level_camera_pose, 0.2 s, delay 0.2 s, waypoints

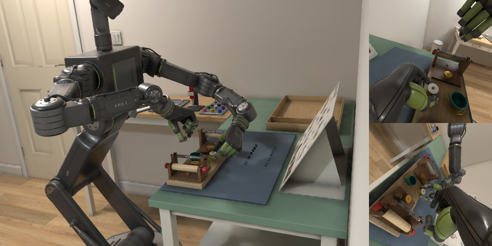R -22 449 1170, 40 90 -18, 41 0 91, 8, tips 18 30 106, 18 64 108, 6 43 74, -10 40 66, -21 39 59. L 60 555 1269, -74 66 -9, -11 2 99, 10, tips 17 -29 124, 16 -64 125, 7 -45 63, -10 -43 56, -22 -42 51. Base. Camera 608, -3 31 95, 100 9 0
R494612543540590482541500591008t500500500i500500500m500500500r500500500l500500500 L515639567426566491489502599010t500500500i500500500m500500500r500500500l500500500 B500500500

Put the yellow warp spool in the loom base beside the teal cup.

R495612543541590482540500592009i500501500 L515639567426567491489500599013t500504500i500497500m500500501l501501502 B500499500
